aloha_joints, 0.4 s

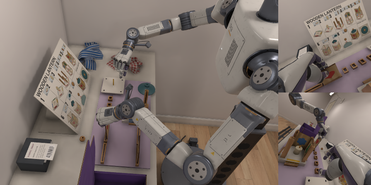R joints 29 48 -44 81 118 -52 -77, 531 -197 152, 7 42 -90, 33 85 42, 19, tips 15 23 125, 15 71 125, 7 44 74, -10 40 66, -21 39 59. L joints 29 28 -48 95 19 -59 54, 580 89 128, 3 -26 -96, -100 0 -3, 0, tips 15 -40 124, 23 -53 125, 4 -52 125, -9 -40 61, -20 -38 54. Torso joints 856. Base. Camera 477 733 997, -3 -69 -72, -100 -4 8
[0.509, 0.484, -0.839, 1.665, 0.339, -1.025, 0.951, 0.00, 0.015, -0.040, 0.124, 0.023, -0.053, 0.125, 0.004, -0.052, 0.125, -0.009, -0.040, 0.061, -0.020, -0.038, 0.054, 0.511, 0.832, -0.768, 1.411, 2.059, -0.914, -1.340, 0.20, 0.015, 0.023, 0.125, 0.015, 0.071, 0.125, 0.007, 0.044, 0.074, -0.010, 0.040, 0.066, -0.021, 0.039, 0.059, 0.856, 0.000, 0.000, 0.000]

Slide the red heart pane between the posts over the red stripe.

[0.606, 0.507, -0.816, 1.891, 0.409, -1.295, 1.004, 0.00, 0.019, -0.070, 0.108, 0.021, -0.040, 0.119, 0.005, -0.037, 0.116, -0.009, -0.040, 0.061, -0.020, -0.038, 0.054, 0.510, 0.833, -0.767, 1.411, 2.060, -0.914, -1.342, 0.20, 0.015, 0.023, 0.125, 0.015, 0.071, 0.125, 0.007, 0.044, 0.074, -0.010, 0.040, 0.066, -0.021, 0.039, 0.060, 0.856, 0.000, 0.000, 0.000]
